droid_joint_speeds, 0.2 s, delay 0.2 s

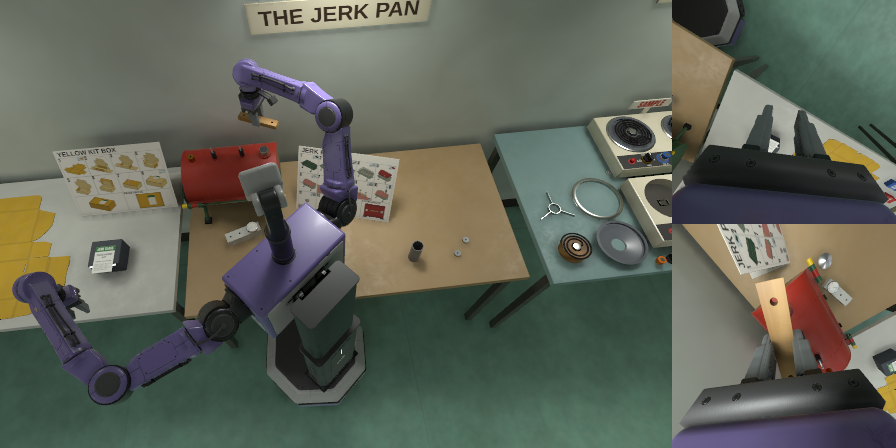R joints 155 29 20 79 -2 -103 20, 538 -324 481, -1 0 -100, -40 92 0, 27. L joints 132 83 60 91 -39 -128 34, 457 518 364, 0 0 -100, 32 95 0, 32. Torso joints 796. Base. Camera -380 257 1591, 33 -36 -88, -74 -68 0

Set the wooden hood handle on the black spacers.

[-0.11, -0.05, 0.02, -0.11, 0.03, -0.02, -0.01, 0.82, -0.06, -0.09, -0.02, -0.11, -0.02, 0.10, -0.10, 0.66, 0.000, -0.004, 0.000, -0.01]
